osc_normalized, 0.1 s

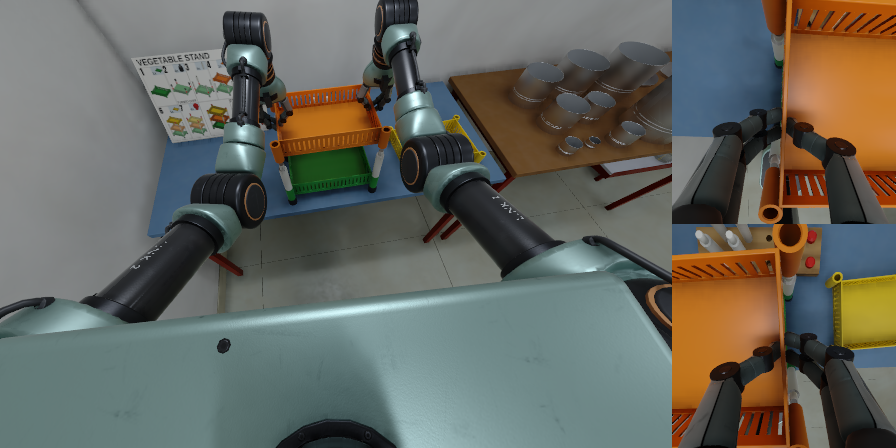R 731 -182 275, 23 3 -97, 8 -100 -1, 0, tips 0 -8 144, 12 6 145, -12 6 147. L 689 101 275, 20 0 -98, 7 -100 2, 0, tips 0 7 144, 12 -8 146, -12 -8 146. Base. Camera 118 -7 724, 45 -5 -89, -11 -99 0

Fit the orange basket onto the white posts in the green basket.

[0.000, 0.001, -0.029, 0.000, 0.000, 0.000, 1.00, 0.000, 0.000, 0.000, 0.000, 0.000, 0.000, 0.000, 0.000, 0.000, 0.006, 0.000, -0.031, 0.000, 0.000, 0.000, 1.00, 0.000, 0.000, 0.000, 0.000, 0.000, 0.000, 0.000, 0.000, 0.000, 0.000, 0.000, 0.000]
